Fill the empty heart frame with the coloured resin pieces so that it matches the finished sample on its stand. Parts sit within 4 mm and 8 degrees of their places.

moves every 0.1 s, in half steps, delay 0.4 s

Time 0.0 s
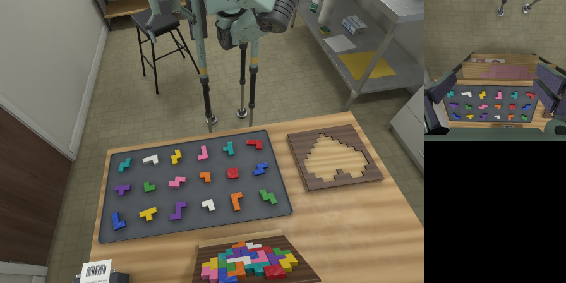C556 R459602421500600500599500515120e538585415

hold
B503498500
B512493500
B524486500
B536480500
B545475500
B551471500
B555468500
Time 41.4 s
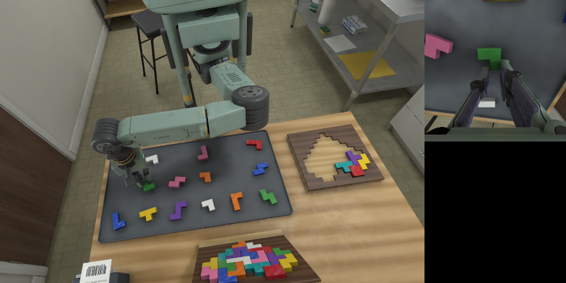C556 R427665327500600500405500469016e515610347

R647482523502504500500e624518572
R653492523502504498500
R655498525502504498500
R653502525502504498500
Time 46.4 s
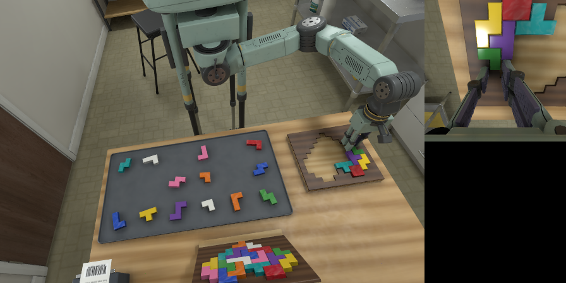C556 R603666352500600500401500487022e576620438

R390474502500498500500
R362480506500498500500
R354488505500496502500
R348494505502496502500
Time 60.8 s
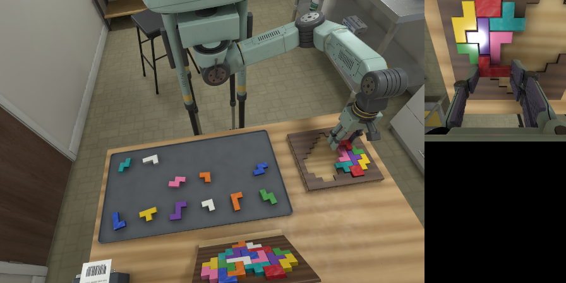C556 R594663353500600500401500487052e575617440

hold
hold
R500502500500500500510
R500502500500500500505
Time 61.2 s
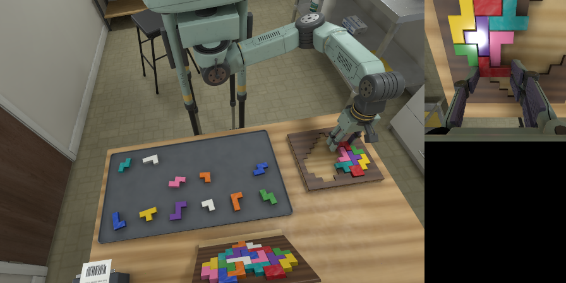C556 R594666353500600500401500487052e576618440

hold
hold
R500498500
R500492500
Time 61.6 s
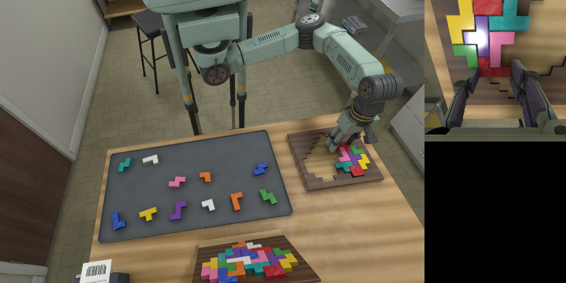C556 R594667353500600500401500487053e576619440

R500482500
R492474498
R480470493500500500488
R451470482500498500500
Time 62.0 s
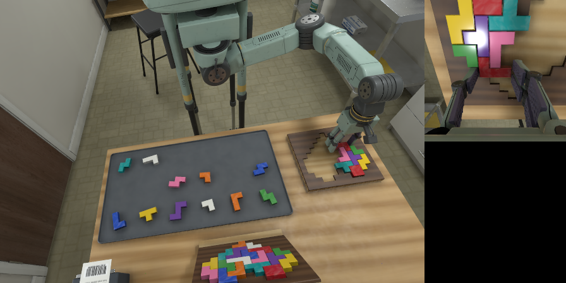C556 R594667353500600500401500487058e576619440

R417472469502496500500
R389478458502496500500
R375484456500494500500
R369492454500494500500
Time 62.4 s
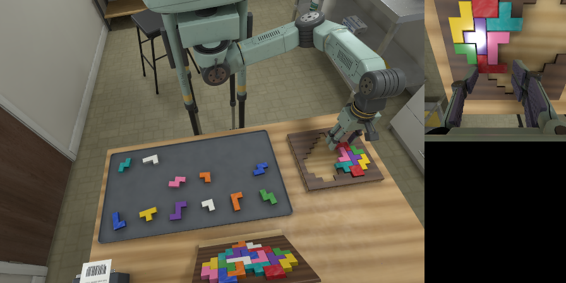C556 R592662352500600500401500487057e575616440

R367496452500494502500
R365502452500494502500
R365506452500494502500
R377512456500494502500
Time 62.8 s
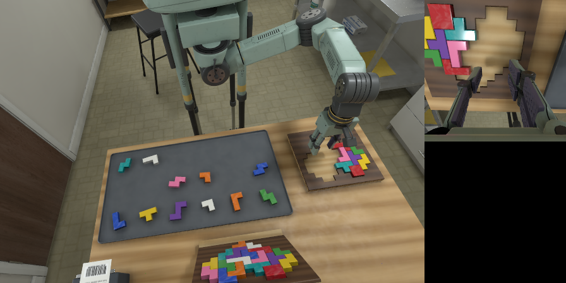C556 R570657344501600500401501484046e574611433

R387516460
R421520473498498502500e494516442
R456520485498498502500e505540460
R484516491e509536480
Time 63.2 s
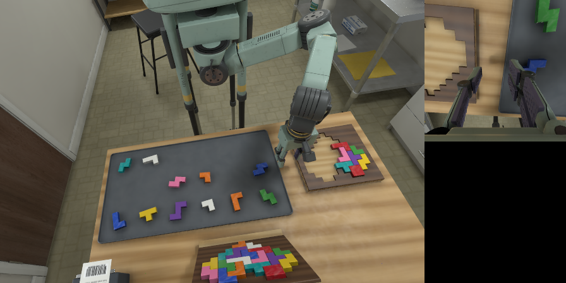C556 R543657335501600501402501479046e572605419

R496512498e504518492
R500506500
hold
hold
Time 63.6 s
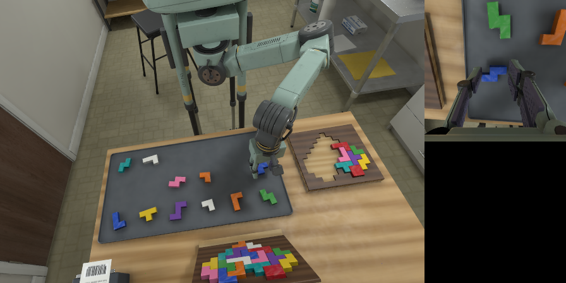C556 R525661329500600500403500477046e570607406

R500512500
R500524500500498500500
R500528500
R500524500500500500481
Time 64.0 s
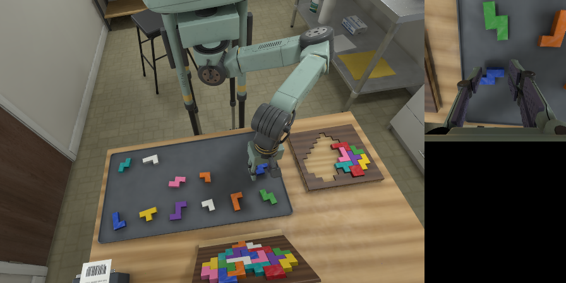C556 R524663328500600500403500477046e571610406

R500514500
hold
hold
hold
